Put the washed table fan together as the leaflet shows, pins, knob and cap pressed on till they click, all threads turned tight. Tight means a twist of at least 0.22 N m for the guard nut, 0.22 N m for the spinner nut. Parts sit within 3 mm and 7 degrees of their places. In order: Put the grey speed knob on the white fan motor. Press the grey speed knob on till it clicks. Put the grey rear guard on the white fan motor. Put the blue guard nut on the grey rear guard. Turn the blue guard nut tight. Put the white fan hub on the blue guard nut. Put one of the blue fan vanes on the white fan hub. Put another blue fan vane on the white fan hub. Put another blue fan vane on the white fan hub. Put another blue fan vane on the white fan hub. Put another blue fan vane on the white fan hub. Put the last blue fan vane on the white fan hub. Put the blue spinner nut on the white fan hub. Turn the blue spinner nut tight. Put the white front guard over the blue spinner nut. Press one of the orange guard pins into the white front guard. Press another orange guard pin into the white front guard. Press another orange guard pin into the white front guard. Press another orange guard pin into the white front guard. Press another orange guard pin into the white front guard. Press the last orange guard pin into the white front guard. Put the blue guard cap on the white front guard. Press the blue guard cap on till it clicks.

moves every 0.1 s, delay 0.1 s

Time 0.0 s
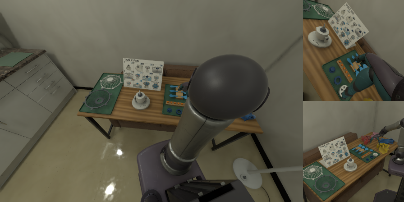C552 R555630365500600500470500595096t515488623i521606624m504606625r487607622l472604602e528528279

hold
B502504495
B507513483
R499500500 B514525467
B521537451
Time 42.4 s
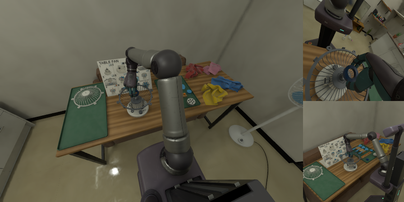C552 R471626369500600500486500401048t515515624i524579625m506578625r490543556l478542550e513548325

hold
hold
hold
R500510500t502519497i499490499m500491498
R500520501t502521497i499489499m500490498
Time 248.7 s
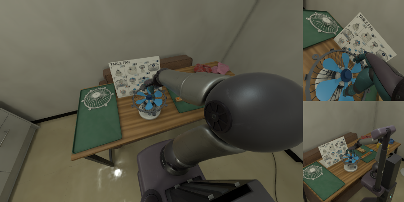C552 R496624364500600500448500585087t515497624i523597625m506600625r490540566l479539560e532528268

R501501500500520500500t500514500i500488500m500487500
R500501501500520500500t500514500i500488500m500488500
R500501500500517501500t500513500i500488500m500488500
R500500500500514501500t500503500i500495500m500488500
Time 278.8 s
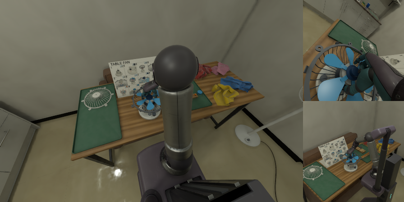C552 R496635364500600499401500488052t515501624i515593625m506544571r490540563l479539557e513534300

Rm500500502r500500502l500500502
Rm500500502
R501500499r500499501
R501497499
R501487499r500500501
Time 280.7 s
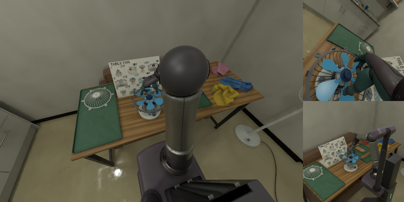C552 R496624365500600499401500488073t515493624i520602625m506559611r490540566l478539559e516532294

Rt500496499i503502499m500534506
Rm500514500
hold
Rm500503500
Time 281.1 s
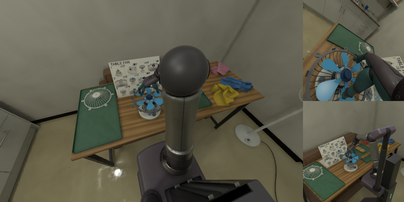C552 R496624365500600499401500488096t515488623i524601626m506606625r490540566l478539559e516532295

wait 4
R501500498501500500500t500517502i500491500m500488500
R500501498
R500501498t500514501m500489500
Rt500509500i500492499m500488500
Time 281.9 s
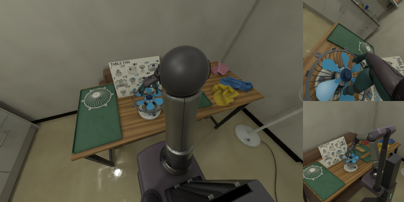C552 R496624364500600500401500488080t515500625i524594626m506597626r490540566l478539559e516531294

R501500499t500510500i500490500m500488500
Rt500511500i500490500m500488500
Rt500510500i500489500m500488500
Rt500508500i500489500m500489500
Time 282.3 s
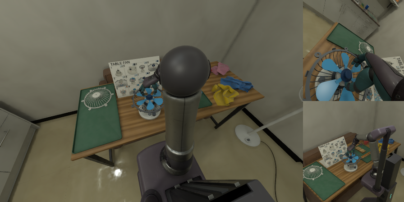C552 R496624364500600500401500488056t515512625i524583626m506583626r490540566l478539559e516532294

Rt500500499i500499499m500498499
R501499499t500506499i500496499m500496499r500500498l501500499
Rt500500499i500498500m500499500r500499500l501500500
Rt500505500i500494500m500495500r500500499l500500499
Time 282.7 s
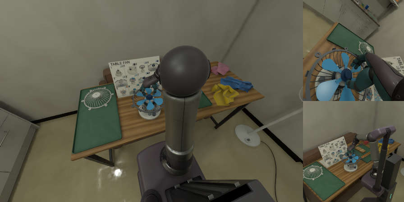C552 R496624364500600500401500488043t515518624i524576625m506576625r490540566l479539559e516532294

Rt500501500i500498500m500499500r500500501l500500501
R501499499t500504500m500498500l500499500
Rt500499500m500501500l500500501
Rt500499500
R501503499
R501510499
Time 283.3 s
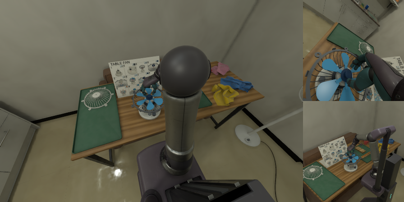C552 R496624364500600500401500488036t515521624i524572625m506573625r490540566l478539560e516532294

R501516499
R501517499
R501512499
R501506499
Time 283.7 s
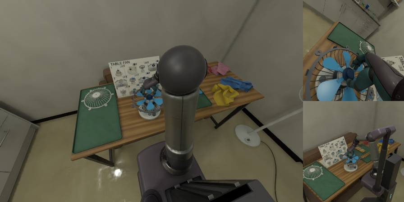C552 R496629364500600500401500488036t515521624i524572625m506573625r490540566l478539560e515532296

hold
hold
hold
Rt500504500i500496500m500495500
hold
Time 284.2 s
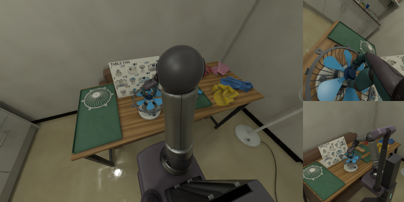C552 R496630364500600500401500488036t515521624i524572625m506573625r490540566l478539560e515533297

Rt500504500i500496500
R501500499t500504500i500501500m500501500
hold
Ri500498500m500497499
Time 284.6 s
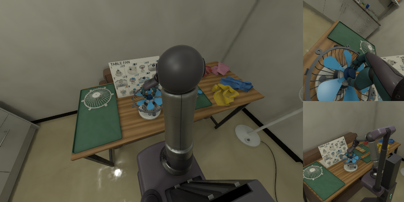C552 R496630364500600500401500488030t515525624i524570625m506571626r490540566l478539560e515533297

Rt501513497i499492499m500491498r500500498l501500498
Rt502523492i499487497m499486495r500500497
Rt503527490i498486496m499485494l501500497
R501501499r500500497
R501502499r500500497l501500497
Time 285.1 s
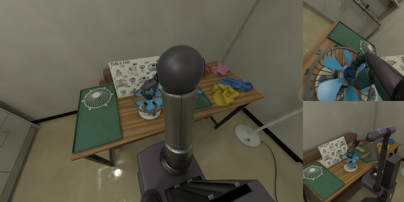C552 R496630364500600500401500488029t515526624i524569625m506571626r490540563l479539557e515533297

Rr500500497
R501503499500503499500r500500497l500500498
R501503499500508499500r500500497l500500498
R501503499500517500500e500496487
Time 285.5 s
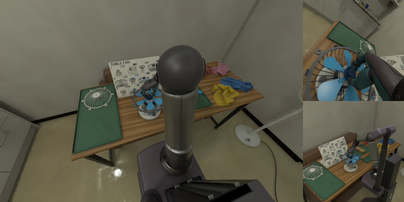C552 R496630364500600500401500490029t514526624i523569625m506570625r490540560l479539554e515532297

R501503500500525500500r500501498l500501498
R501502500500532500500
R501503500500534499500
R501503500500535499500t504527491r499501499l500501499
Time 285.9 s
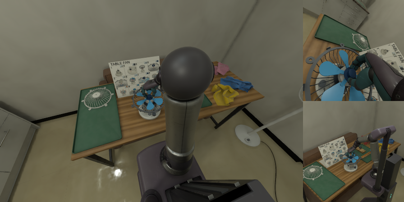C552 R496630364500600500402500520029t513526624i524568625m506570625r490541558l479540552e516531291

R501503500500535499500
R502503500501536500500
R502503500501536500500r500501499l500501499
R502503500500533500500
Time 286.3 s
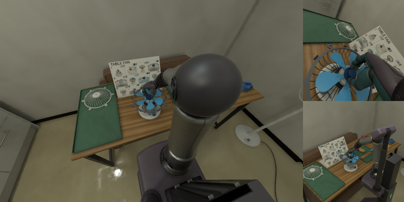C552 R496630364500600500419500558029t513526624i524568625m506570625r490541557l478541552e521528281

R502503500500528499500
R502503500500520499500
hold
R502502500500505500500
